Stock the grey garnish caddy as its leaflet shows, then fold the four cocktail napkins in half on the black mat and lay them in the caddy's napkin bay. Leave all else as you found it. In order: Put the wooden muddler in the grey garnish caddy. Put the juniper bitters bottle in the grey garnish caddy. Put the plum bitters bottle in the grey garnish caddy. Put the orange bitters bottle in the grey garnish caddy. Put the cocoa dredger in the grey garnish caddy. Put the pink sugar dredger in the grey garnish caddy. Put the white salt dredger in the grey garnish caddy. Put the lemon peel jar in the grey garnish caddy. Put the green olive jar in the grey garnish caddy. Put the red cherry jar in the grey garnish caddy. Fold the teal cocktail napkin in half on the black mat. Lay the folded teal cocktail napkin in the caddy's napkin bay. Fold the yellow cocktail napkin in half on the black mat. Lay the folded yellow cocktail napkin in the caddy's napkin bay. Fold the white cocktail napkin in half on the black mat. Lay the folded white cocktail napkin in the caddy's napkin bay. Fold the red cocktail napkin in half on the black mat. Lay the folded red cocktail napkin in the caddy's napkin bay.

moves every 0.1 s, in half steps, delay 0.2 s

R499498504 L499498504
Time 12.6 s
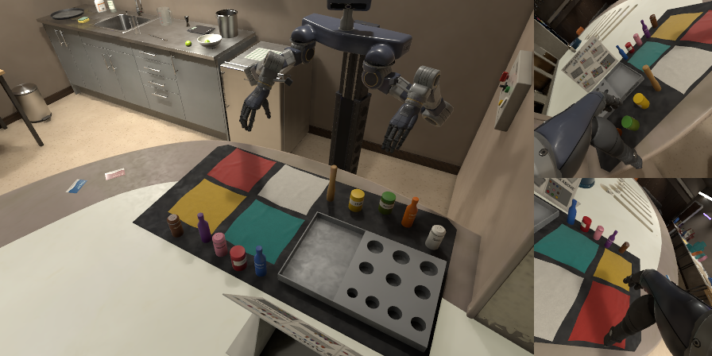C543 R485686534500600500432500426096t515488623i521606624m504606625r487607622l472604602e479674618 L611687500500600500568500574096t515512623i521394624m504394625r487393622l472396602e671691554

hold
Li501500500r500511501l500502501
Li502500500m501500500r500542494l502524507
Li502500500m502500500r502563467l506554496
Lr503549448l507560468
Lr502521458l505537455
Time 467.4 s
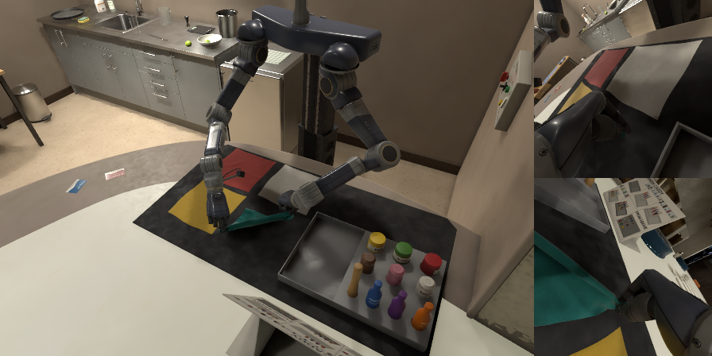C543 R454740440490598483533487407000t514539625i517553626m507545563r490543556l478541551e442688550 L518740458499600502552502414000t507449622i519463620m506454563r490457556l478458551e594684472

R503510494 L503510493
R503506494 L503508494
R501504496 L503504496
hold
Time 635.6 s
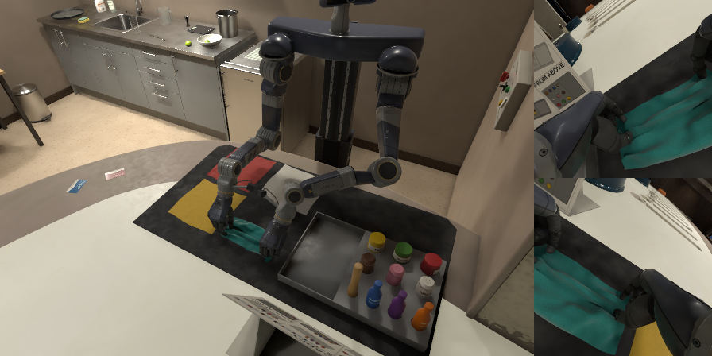C543 R457746444511599495452501412010t515529625i515564625m506544575r490540566l478540559e495710540 L495746421491599508550498586010t515472624i515437625m506457574r490460566l479461560e591684452

Rt500494499i500507500 Lt500506500i499488500
Rt500484499i500517500 Lt500514500i499478500
Rt500478500i500528499 Lt500521500i499467498
Rt500475500i501536497 Lt500524500i500460496
Ri501531496 L502502500i501467494
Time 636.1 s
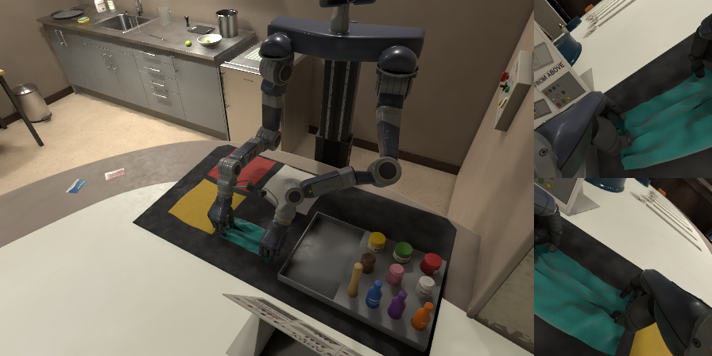C543 R457746444511599495452501412026t515519624i515575625m506544575r490540566l478540559e495710540 L495746421491599508551498586026t515481624i515425625m506457574r490460566l479461560e591684452

Rt500491500i500506500 Li501483496
Ri499492502 Li500508503
Ri499489503 Li500516505
Li500514504
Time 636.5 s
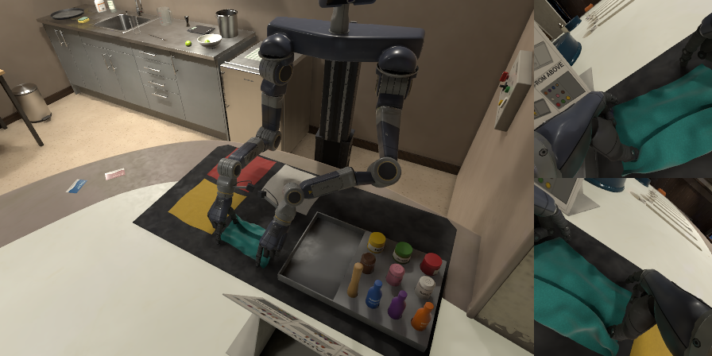C543 R457747444511599495452501412061t515498624i516604623m506544575r490540566l478540559e495710540 L495747421491599508550498586065t515501624i515387620m506457574r490460566l479461560e591684452

R502498502 Li500507501
Ri500499500
hold
hold
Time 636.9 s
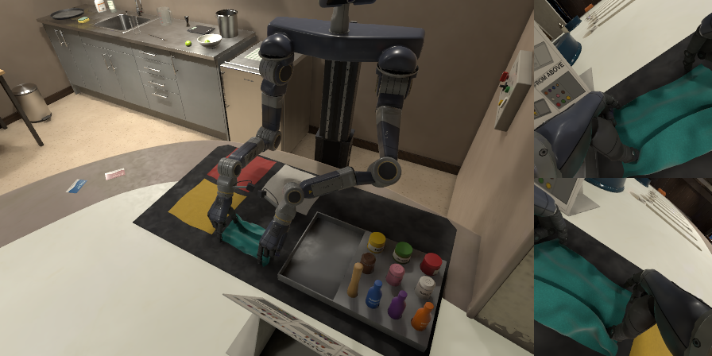C543 R457746444511599495452501412057t515498624i515596625m506544575r490540566l478540559e495710540 L495747421491599508550498586057t515502624i515403625m506457574r490460566l479461560e591684452

hold
hold
Li499501501
hold
Li500501501
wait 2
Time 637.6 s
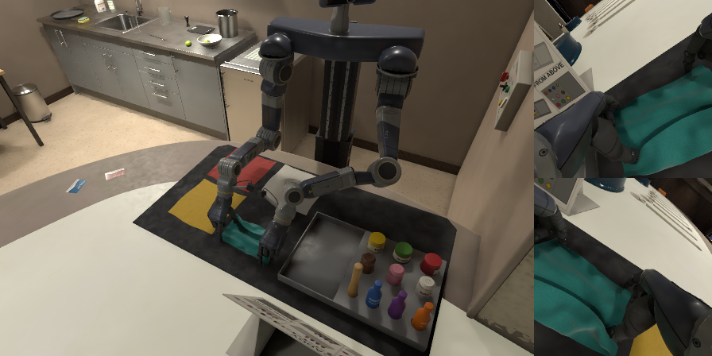C543 R457746444511599495452501412057t515498624i515596625m506544575r490540566l478540559e495710540 L495747421491599508550498586057t515502624i515404626m506457574r490460566l479461560e591684452

R505500505498500502500 L503498505498500502500
R506502509495500503500 L505496507493500503500
R510500514493500505500 L508496510491500504500i500500499
R511498518493500505500 L508494512493500505500
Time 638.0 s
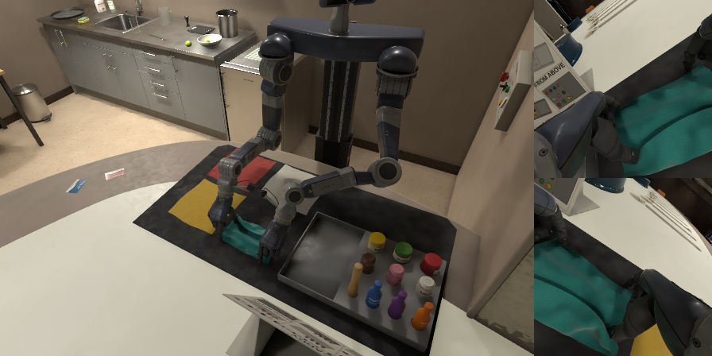C543 R457747445511599494452500412057t515498624i515596625m506544575r490540566l478540559e495710540 L495746421490599506550500586056t515502624i515404626m506457574r490460566l479461560e591685453

R510500520t500498500 L508496514
R509502518498500500500t500497500 L508498512
R508502514500500498500t500496500 L505500507
R506504509505500497500t500496499 L503502505502500498500
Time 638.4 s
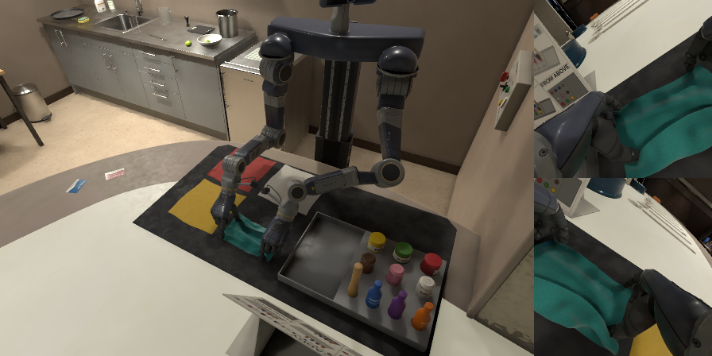C543 R459746448508599490452495412055t515500625i515596625m506544575r490540566l478540559e500711545 L496746424488599502550504586056t515502624i515404625m506457574r490460566l479461560e595687454

R505506505507500497500t500496499 L501502504505500497500
Rt500496499 L502500502505500497500
R504502503502500498500t500495499
R503502505
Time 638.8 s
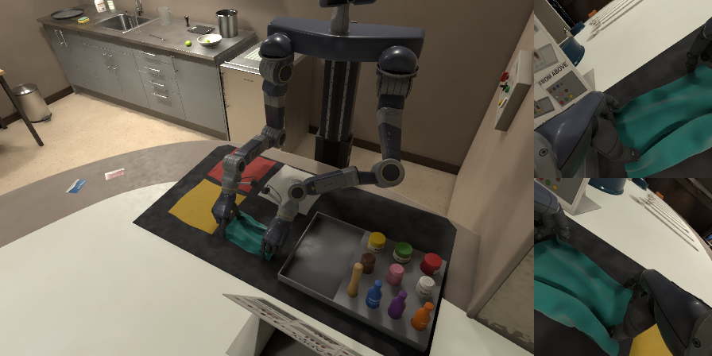C543 R459747449510599493452499412056t515499624i515596625m506544575r490540566l478540559e500711545 L497746424489599505551501586056t515502624i515404625m506457574r490460566l479461560e594687454

hold
Rt500498500
hold
hold
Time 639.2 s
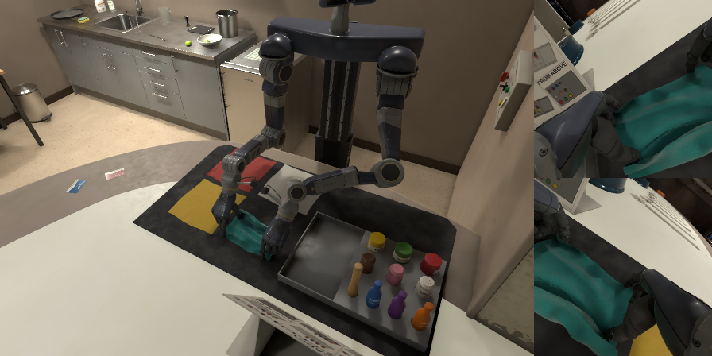C543 R460747449511599494452500412060t515495624i515597625m506544575r490540566l478540559e500711544 L497746424490599505550501586056t515502624i515404625m506457574r490460566l479461560e594687454

R502504502t500500501i500498500 L500502502
L500504502
R502504502t500501500 L502504502
L502506502t501500500
Rt500502500i500495501m500500499r500500499
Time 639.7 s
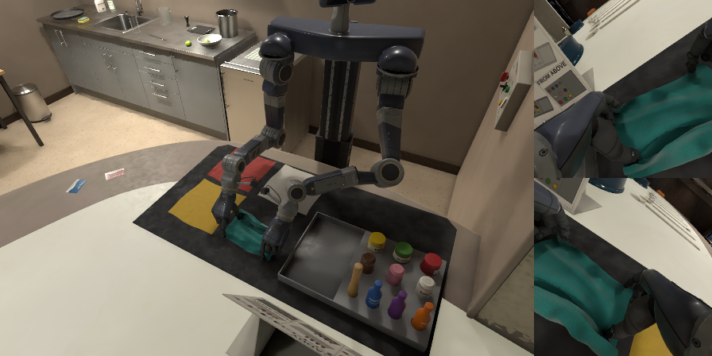C543 R460747449511599494452500412058t515496625i515595625m506544575r490540566l478540559e499711544 L497747424490599505550501586057t514502624i515404625m506457574r490460566l479461560e594687454

Rt500506501i500490501m500500497r500500497l501500498 L502504502
Rt500505501i500492501
Rt500504501i500495501m500500497r500500497l500500497
R502506502t500503500i500497500m500500497r500501498 Lt501500501
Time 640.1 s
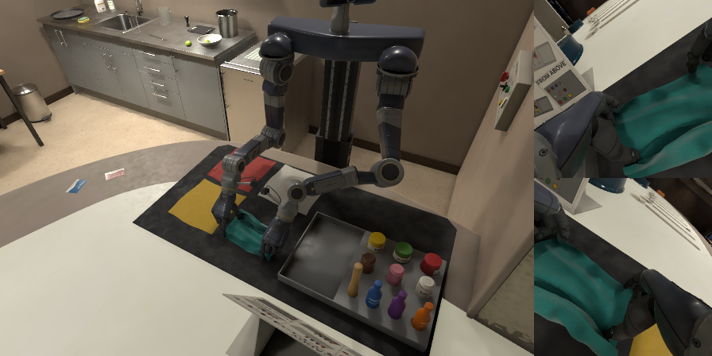C543 R460747449511599494452500412057t515496624i515593625m506544573r490540564l479540558e499711544 L497747424490599506550500586057t515502624i515404625m506457574r490460566l479461560e594687454

Rt500502500i500498500m500500498l500500499
Rm500499500r500501500
Rm500500501r500500501l501500501
R502504502498500502500m500500502 L501504504498500502500
R501500504493500503500r500500502l500500502 L503502505491500504500
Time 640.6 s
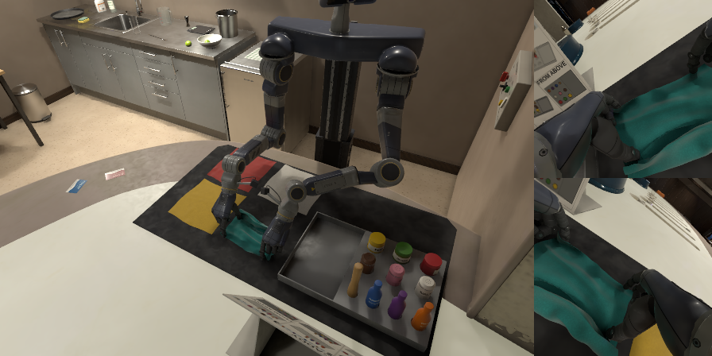C543 R460747449511599494452500412057t515496624i515592625m506543570r490541562l479540556e499711544 L497747424490599506550500586057t515502625i515404625m506457574r490460566l479461560e594686454

R503498505491500504500 L503498507486500508500
R503498505489500506500m500500501 L503498507486500508500
R502498502491500506500i500506500m500500503r500500502l500500501 L503498507489500506500t501500499
R502500502493500505500l500500501 L503498505489500506500
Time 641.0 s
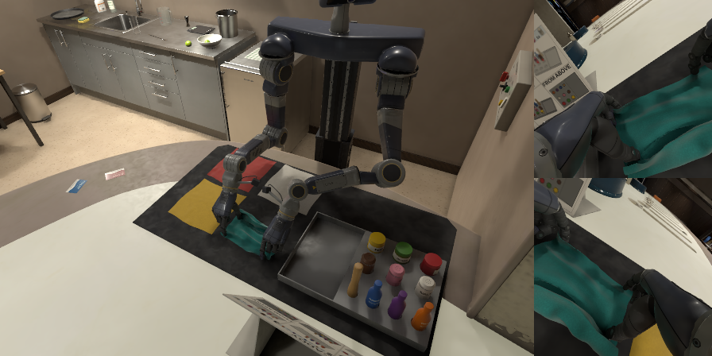C543 R460746449508599490452495412055t515496624i515590626m506544572r490541564l479540558e501711546 L497746424486599500550507586057t515503625i515404625m506457574r490460566l479461560e595688455

R502500500493500503500 L501500504
L501502504495500503500
Rt500503501l501499501 L499502504498500502500
hold
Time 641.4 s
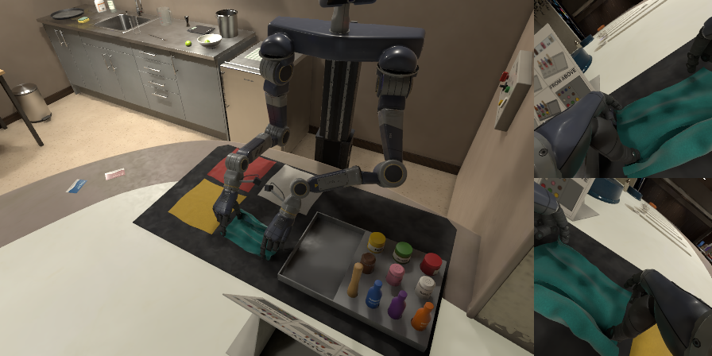C543 R460745449506599486452490413059t515496624i515596626m506543574r490541566l478540559e504711548 L497745424483598494550514585057t515503624i515404625m506457574r490460566l479461560e597690457

Rt500503500
R502504502t500505500i500497500 L502502502t501493500i500506500
R503504505t500508500i500493500 L503502505
R505502507t500510501i500491501m500500499r500500499l500500499 L505502507t500492500i500506500
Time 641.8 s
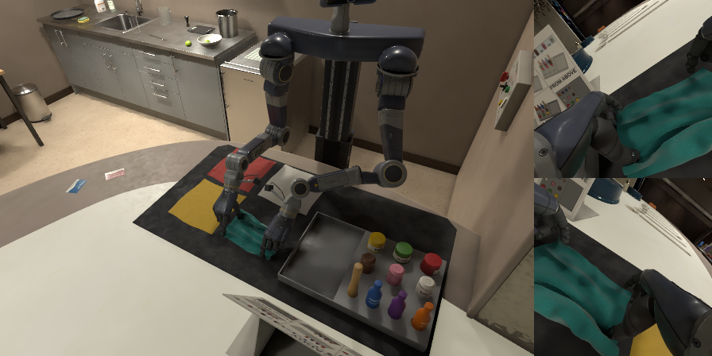C543 R460745450506599486452490413058t515497624i515595626m506543574r490541566l479539560e504711548 L497745425483598494550514585056t515502624i515406625m506457574r490460566l479461560e598690457

R505502507t500504500i500499499m500500499r500499500 L505502507t500491501i500508501
R503504505t500506500i500498499m499500500 L505502507t501479500i501520500m500500497r500500497l500499498
R501504504m500500501 L503502507t501473498i502525497l501500497
Rt501514500i501488500m500500499r500501499 L503504505500500500500t501480498i501516497m500500497r500500497l501499497
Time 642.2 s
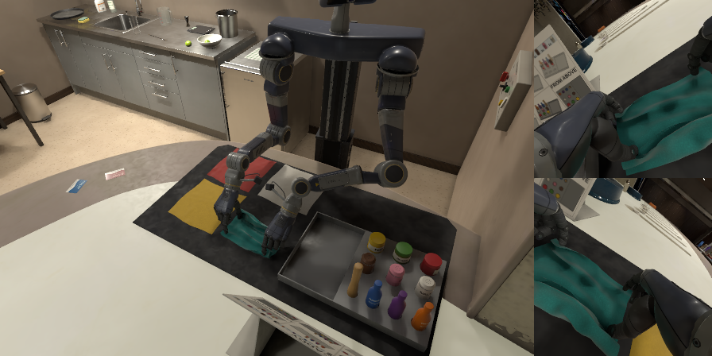C543 R461745451506599485452490413050t515502624i515589625m506544574r490540566l479539559e505711549 L498745426483598494550514585038t515491624i515419626m506457573r490460565l479461559e599691458

R502504500502500498500t500504500i500499500m501500500r500501500l500500501 L502504502505500497500t499507501i499490501m500500502r500500502l500500502
R500506500507500497500t500504500 L500504500509500496500t499521502i498478502r500500502l500500502
R498506498507498497500m500500501 L498502500509500496500r500500502
Lt500517500r500500501l500500501
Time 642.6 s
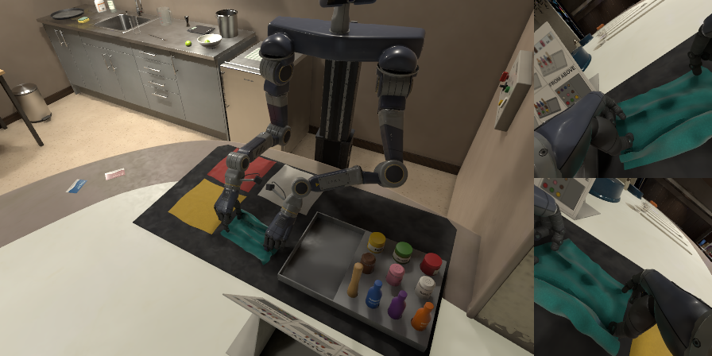C543 R461746451507599488452493413043t515506624i515584625m506543574r490541566l479539559e505711549 L498746426484599496550512586022t515478624i516426625m506457572r490460564l479461558e599691458

Rt499503501 Lt499515499
L503504505t499514499
Lt499512499
R502500502500500500500 L502498502t499510499
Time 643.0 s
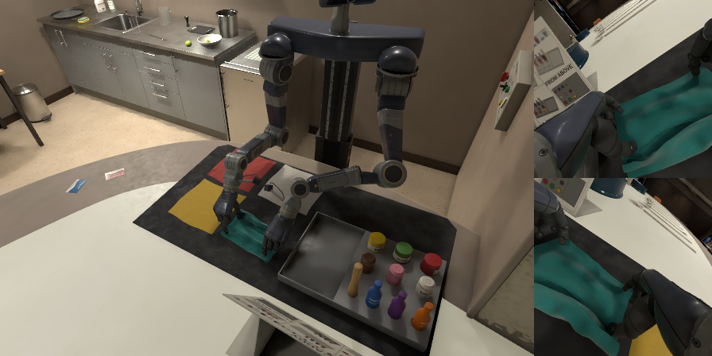C543 R461746451509599490453496412045t515505624i515587625m506544574r490541566l479539560e503711547 L498746426486599499550508586041t515491624i515413625m506457574r490460566l479461560e597690457

R500500500t499503500
Lt500502500
Lt500494501
Lt500492501
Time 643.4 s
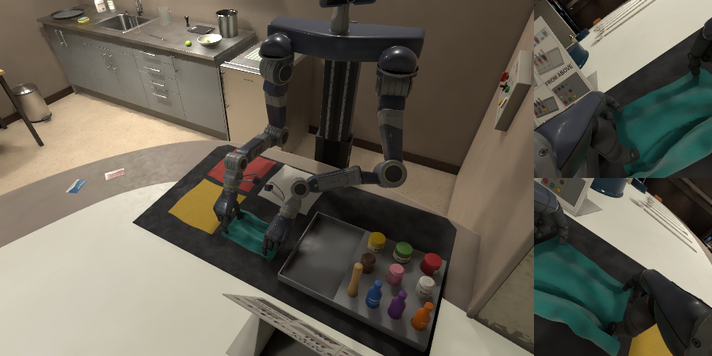C543 R461746451509599491453497412044t515506625i515587625m506544574r490541566l479539560e503711547 L498746426486599499550508586052t514502623i515413625m506457574r490460566l479461560e597690457

hold
L500502500
R500502502 L500504500t501498500
R502504502 L502506500t501497500
Rt499502499
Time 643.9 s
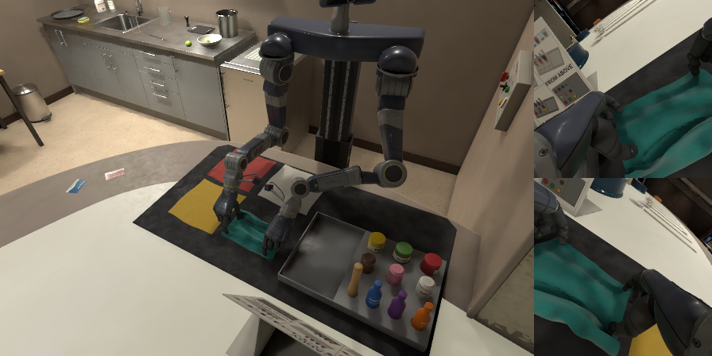C543 R461746451509599491453496412043t515507625i515587625m506544574r490541566l479539560e503711547 L498746426486599499550508586045t514495624i515413625m506457574r490460566l479461560e597690457

R500506500 Lt501496500
L500506500
hold
hold
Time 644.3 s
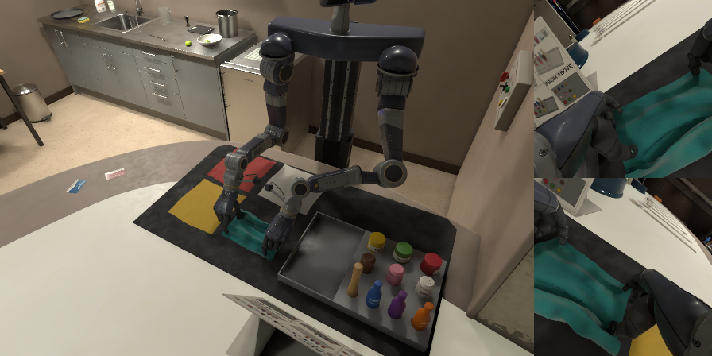C543 R461746451509599491452496412043t515507624i515587625m506544574r490541566l479539560e503711547 L498746426486599500551508586045t515495624i515413625m506457574r490460566l479461560e597690457

L500506500500500500500t501496500
R500506500502500500500t499502501 L500508500502500498500t501495500
R500506500502500498500 L498508500505498497500t501495501
R500508500503500496500t500502501 L498508498507498495500
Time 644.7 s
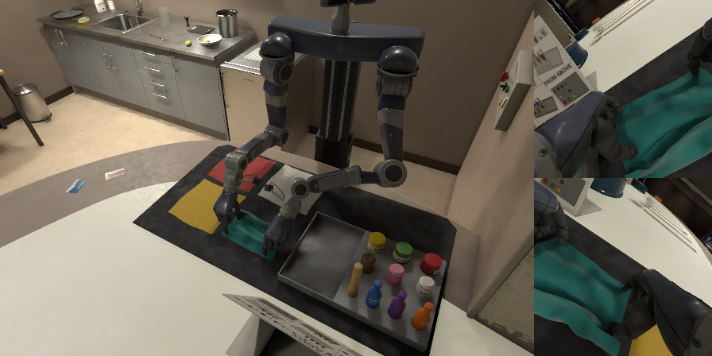C543 R461746451509599491452496412043t515507624i515587625m506544574r490541566l479539560e503711547 L498746426486599500551507586045t515495624i515413625m506457574r490460566l479461560e597690456

R500508500505500497500 L500508498507500497500t502495501
Rt501501500 L500508500504500499500t502495500
Rt502501500 L500506500502500498500t502494500
R502504502
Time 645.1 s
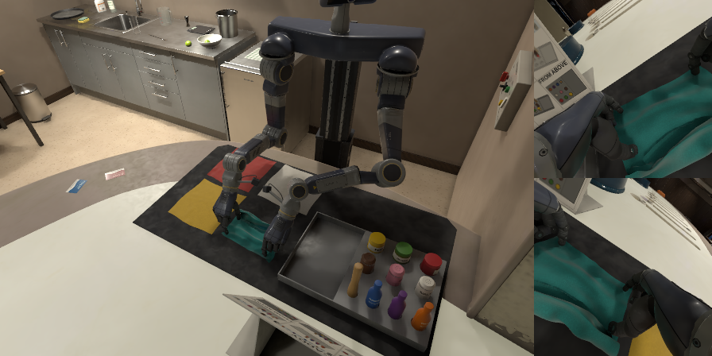C543 R460747451511599495452500412043t515507624i515587625m506544574r490541566l479539560e501711545 L498746426489599506551501586045t515495624i515413625m506457574r490460566l479461560e595688455

L500506502
Rt503501501i500501501
R502506502 L502508502t501497500i501499500
R502506502502500498500t503501500
R502506500502500498500t502499500
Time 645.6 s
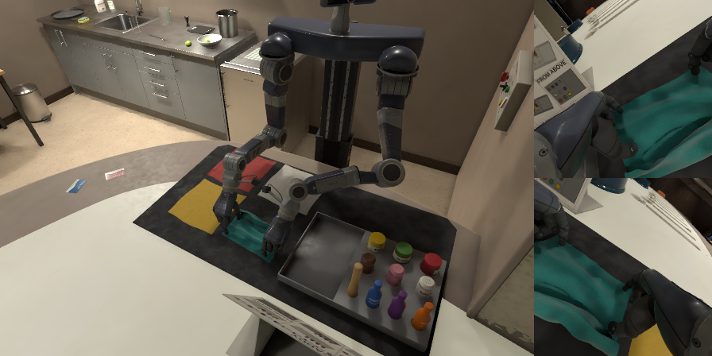C543 R460746451511599494453500412043t515507625i515587626m506544574r490541566l479539560e501711545 L498746426490599506551500586042t515492624i515413625m506457574r490460566l479461560e595688455

Rt499503500i500496500m500500499r500500499l500500499
Rt498510500i501489500m500500497r500500497l501500497 Lt500498500
Rt498513499i501487499 Lt500499500i500500501
Rt499509499i501489499m500500497r500500497l501501497 L500506502
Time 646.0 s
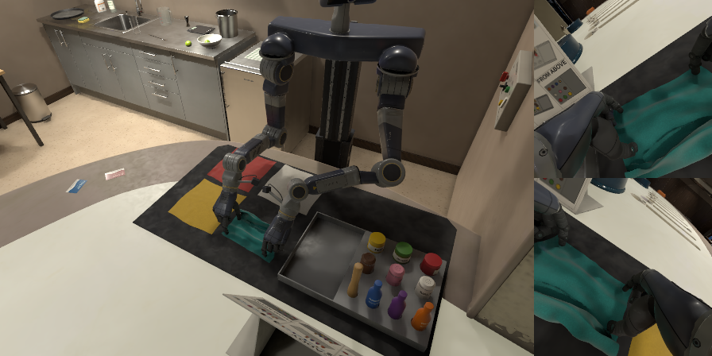C543 R460746451511599494452500412042t517508625i515586626m506544574r490541566l479539560e501711545 L498747426490599506551500586042t516492624i515413625m506457574r490460566l479461560e595688455

Rm500500497r500500497l501500497 L500506502502500498500
Rt500503500i500493500m500500497l500500498 L502508502502500498500t501499500i501498500
Rt500501500i500495500m500500497r499500497l500500498 Lt500501500
Rr499501498l500501499 L501508504t499502500i501497500
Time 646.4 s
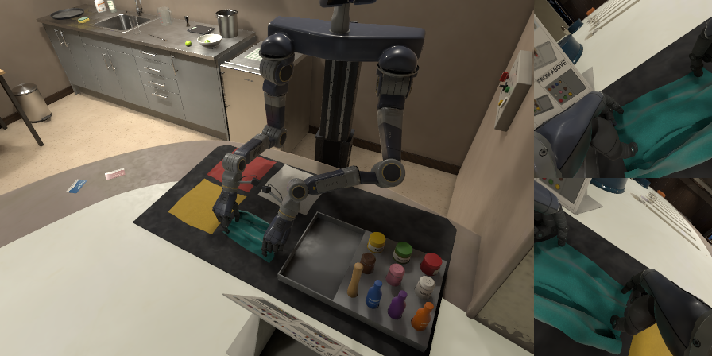C543 R460746451511599494452500412028t516518624i515579625m506544570r491541561l480539555e500711545 L498746425490599507551500586041t516491624i515415626m506457574r490460566l479461560e595688455

Rr500501500l500501500
Rm500500502r500500502l500500502 Lt499498500i500499500
Rt500509499i501486498 Lt499489500i500508500
Rt501521496i502475495m500500501r499500500l500501500 L501506504t500488500i500510500
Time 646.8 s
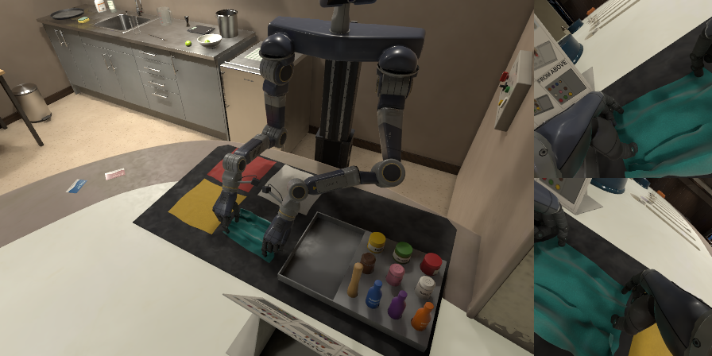C543 R460746450511599494452500412028t515519624i515579625m506544567r490541560l479540554e501711545 L498746425489599506550500586042t516492624i515415626m506457574r490460566l479461560e595688455

R503508505t502532490i504465489m500500497r500501498l500501498 Lt500489500i500510500
R501506504t502528490i504472490r500501497 Lt500499500i500501500
Rt502520492i503484493m500500497l500501498 Lt501487498i502515498m500500499r500500498l500500498
R500502500i503484494m500500497r500501497l500501498 Lt502474494i503529494m500500497r500500497
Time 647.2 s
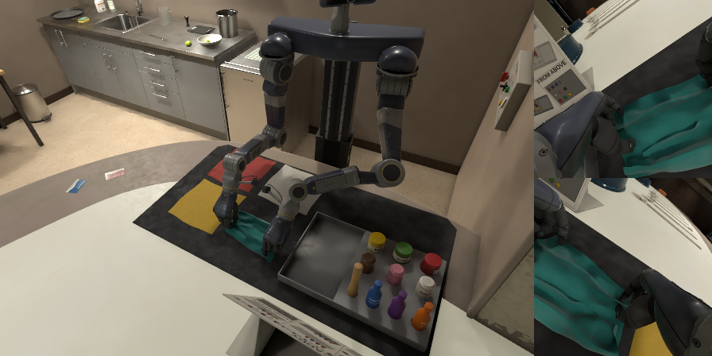C543 R461747451511599495452501412000t516538620i517553620m506544567r490541559l478541554e501711545 L497746426489599506551500586031t515484625i514418626m506457574r490460566l479461560e595688455

R502506500t502521492i503483493m500501498l500501498 Lt503467490i505536490r500500497l501500497
Rt502522491i503481492m500501498r500501498 L501506504t502473490i504529489m500500497r500500497
R502508502 Lt501483494i502516494m500500497r500500497l501499498
Rt502521491i503482492m500501499 L500502500t501483494m500500497r500500497l501499498
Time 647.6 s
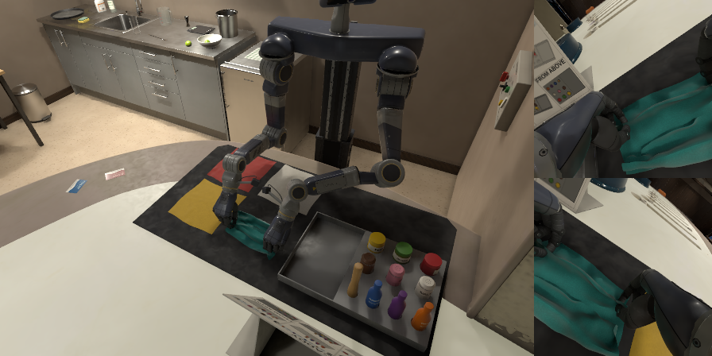C543 R460747451511599495452501412000t516538621i517553622m506544564r490542557l478542552e501711545 L498747426490599507551499586000t517460619i518445620m506457571r490460563l479461557e595688455

Rt501517494i502486494 L502504500t502481492i502518492m500500497r500500497l500500498
Rt500513496i500490497 Lt502479491i502520491m500500497l500500498
Rt500509498i499493498 Lm500500497r500499497l500500498
Rt499506499i498496499 Lt502480492i503520491m500500497l500499498
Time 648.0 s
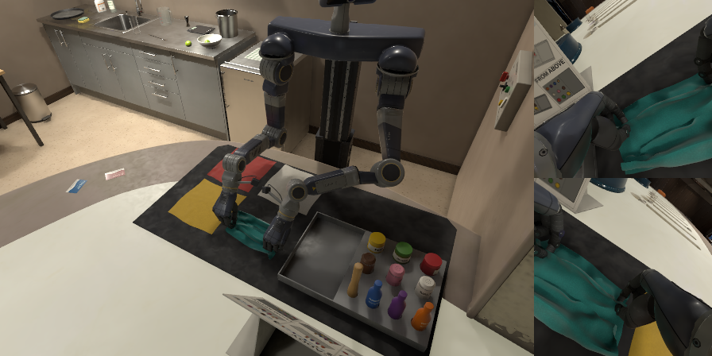C543 R460747451511599495452500412000t517538622i520553623m506545563r490543556l478542551e500711545 L497747426490599507551499586000t517459621i517445622m506457567r490460559l479460554e595688455

R501510504t500504499i500498500 Lt502483494i503517493m500499498l500499498
Rt500502500i500500501 Lt501486495i502514494m500499498r499499499
R500508502t500500501i500501501m500499502r500500501l501499501 Lt499490497i498511496m500499499l500499499
Rt500499501i499502501m500499503r500499502l501499502 Lt498494498i495506498m500499499r500499499
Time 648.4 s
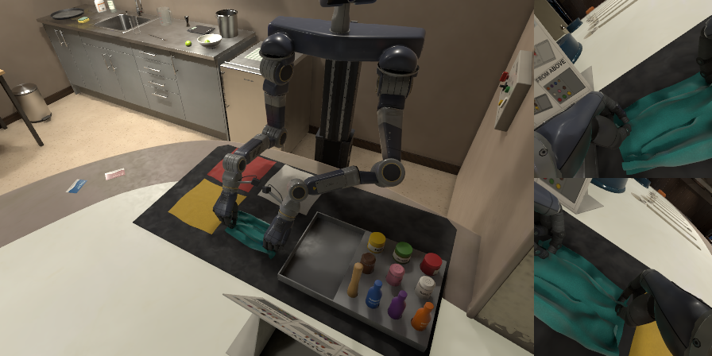C543 R461747451511599495452501412000t515538623i517554624m506545563r490543556l478542551e500711545 L498747426489599507551499586000t518459622i523446623m506456563r490459557l478459552e595688455

Rm500499504r500499503l501499503 Lt500498500i498503500r500498499
Rm500499504r500499504l501499503 Lt500499500i499501500
Rm500500504l500499503 Lt500501501i499499501m500500502r500500501l500500501
Ri500502501m500500504r500499503 Li499498501m500501503r500501502l501501502
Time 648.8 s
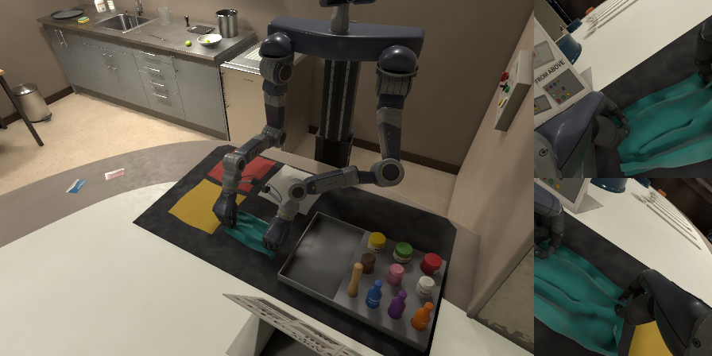C543 R460747451511599495453501412000t516538624i516554624m506544567r490541560l479540554e500711545 L497747426489599507551499586000t515460622i517446624m506455562r490457556l478458551e594688455

Rt499498501l500500502 Lt500502501i499497501m500501504r500501503l501501503
Rm500500502r500500502 Lm500501504r500501504l501501503
Rt499500500i500501500m500500502r500500502l501500502 Lt500501501i499499501m500500504r500501504l500501503
Rt500506498i501495498m500500501r500500501l501500500 Lt500496499i500504499m500500503
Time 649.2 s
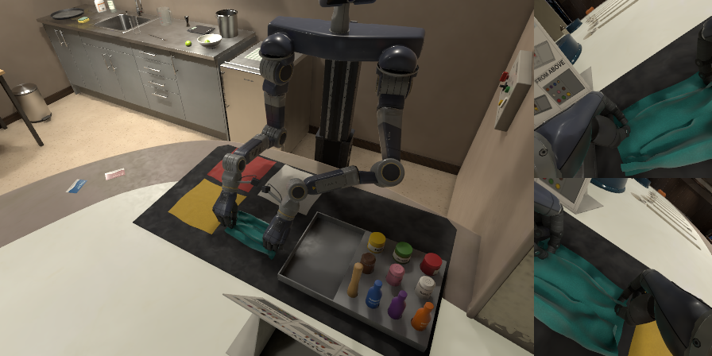C543 R460747451511599495452501412000t516538624i517554625m506544571r490541563l478540557e500711545 L497747426489599507551499586000t515460623i517445624m506456566r490458559l479459554e594688455

R502508502t500512496i501489496m500500498r500500498l500500498 L505508497t501489496i502510496m500500499r500500499l500500499
Rt501516494i503485494m500500497r500500497 L506506499t502485494i503514494m500500497r500500497
Rt501516494i503485494m500500497r500500497l500500498 L506506499l501499498
Rm500500497r500500497l501501498 L504506499m500500497r500499497l501499498
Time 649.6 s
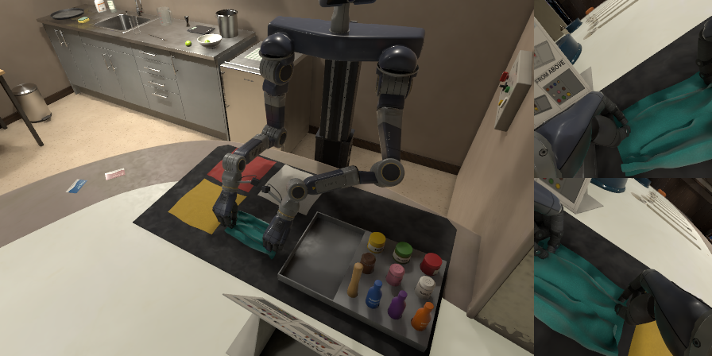C543 R460747451511599495452501412000t516539624i517553624m507544570r490541562l479540556e500711545 L497747426490599507551499586000t516460623i517446624m506456567r490459560l478460555e594688455

Rm500500497l501501498 Lm500500497l500499498
Rm500500497r500501497l500501498
Rm500500497l500500498 Lm500499498r499499498l500499498
Rm500500497r500501498l500500498
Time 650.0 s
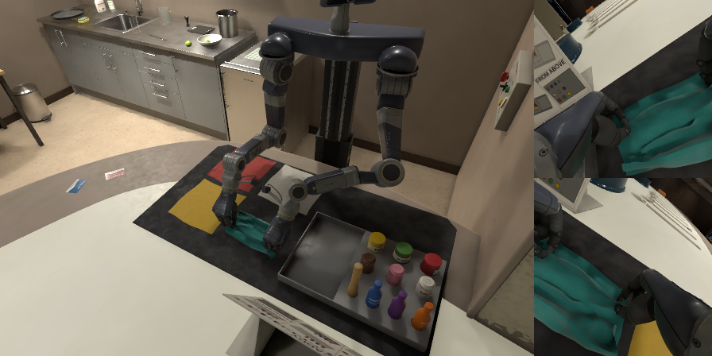C543 R460747451511599495452501412000t517539624i519553624m507544566r490541559l479541553e500711545 L497747426490599507551499586000t517460623i518446624m506456564r490458557l478459552e595688455

Rm500501498r499501498l500501498
hold
Rm500501499r499501499
hold
R504506503 L502504500
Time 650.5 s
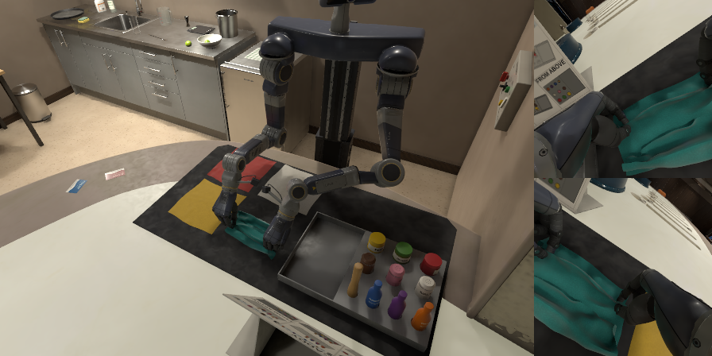C543 R460747451511599495452501412000t517539624i519553624m507545563r489543556l478542551e500711545 L497747426490599507551499586000t517460623i518446624m506455563r490457556l478458551e595688455

R504502501 L502500500
R502498500 L504496501
R502492500 L504490501
R502488500 L502486502
R502484500 L502484502
R502482500 L502484502
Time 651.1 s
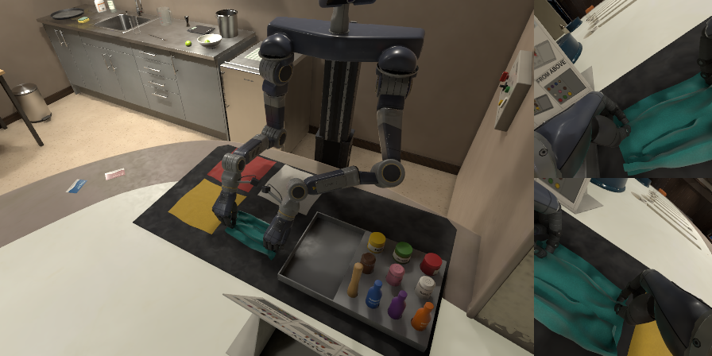C543 R460746451511599495452501412000t517539624i519553624m507545563r489543556l478542551e500711545 L498746426490599507551499586000t517460623i518446624m506455563r490457556l478458551e595688455

R500484500 L502484500
R498484498 L500484500
R499482496 L500482500
R499478494 L498478498
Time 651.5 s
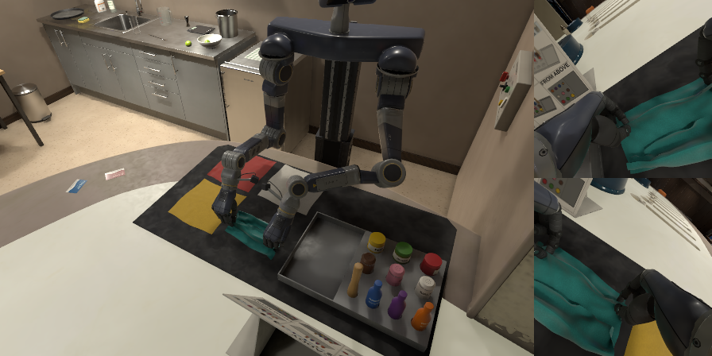C543 R460743450511599495453501412000t517539624i519553624m507545563r489543556l478542551e499711544 L498743426490599507551499586000t517460623i518446624m506455563r490457556l478458551e595687454

R497476493 L497474493
R496472491498500502500 L495472493498500502500
R496468489 L495470493
R496468487 L495466493e492482486
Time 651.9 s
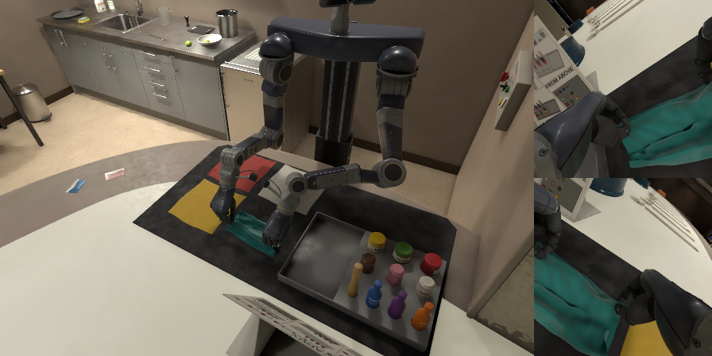C543 R459739449511599495452501412000t517539624i519553624m507545563r489543556l478542551e497711542 L497738425490599507551499586000t517460623i518446624m506455563r490457556l478458551e595686453

R496466487 L495466493498500500500e493480484
R496468489498500502500 L496468491
R494468489 L496470491
R492470486 L494468489498500502500
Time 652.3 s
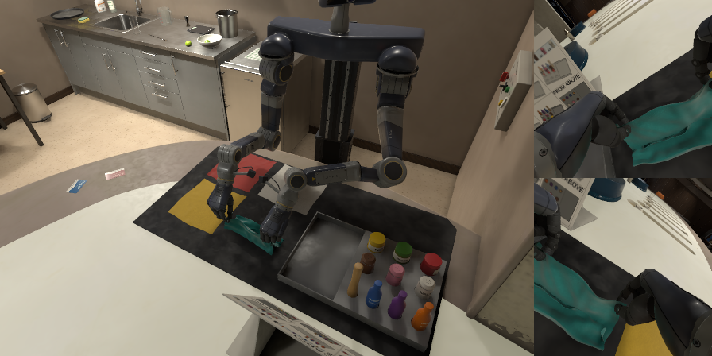C543 R458732446511599494452500412000t517539624i519553624m507545563r489543556l478542551e493710538 L495731423490599505551501586000t517460623i518446624m506455563r490457556l478458551e594683451

R493470484 L494468489
R493468484 L492468486
R491468482 L493470482
R490470480498500500500 L491470482
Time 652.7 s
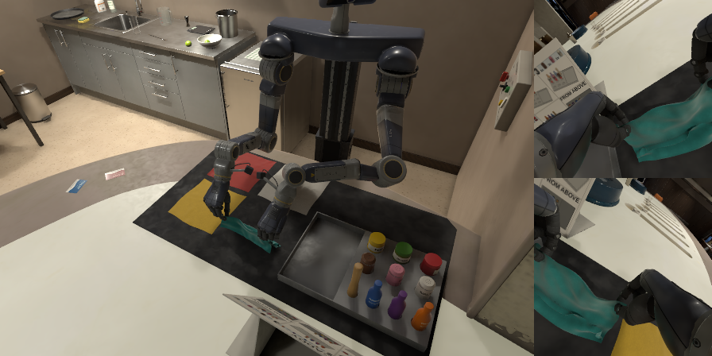C543 R456724442510599493452499412000t517539624i519553624m507545563r489543556l478542551e488708533 L494724420489599504550502586000t517460623i518446624m506455563r490457556l478458551e591679448

R490470480 L490470480
R490470480 L490470480
R490470478 L490470480
R490470478 L492470480e484474489
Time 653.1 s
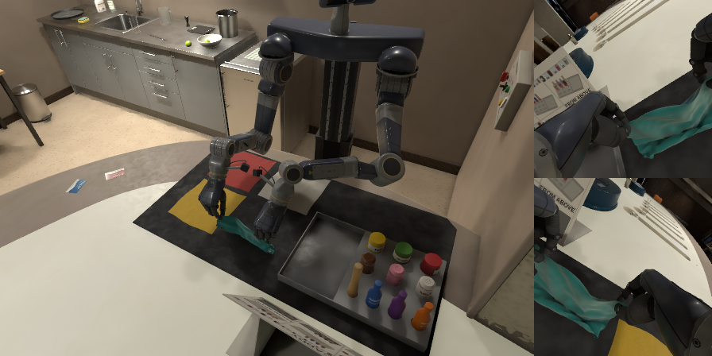C543 R454719438510599493452498412000t517539624i519553624m507545563r489543556l478542551e484706529 L491718416489599505550502586000t517460623i518446624m506455563r490457556l478458551e589676447

R488470477 L492470480e486472489
R490472480 L492472480
R491474482 L491474482
R492478486 L493478484
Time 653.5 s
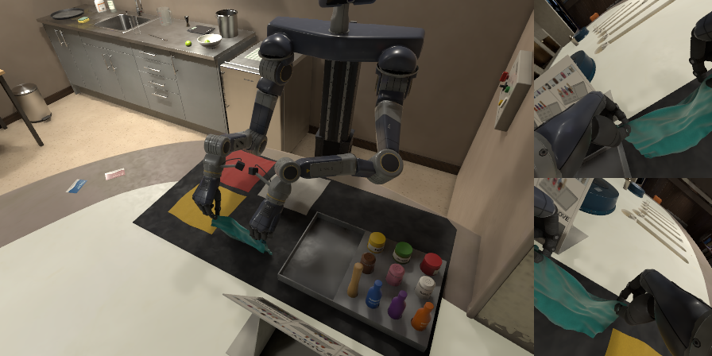C543 R451712433510599493452498412000t517539624i519553624m507545563r489543556l478542551e479702523 L489712411489599504550502586000t517460623i518446624m506455563r490457556l478458551e586671444

R494480489 L494482489
R496486491 L495484493
R499488494 L499488496
R501494496 L502494498
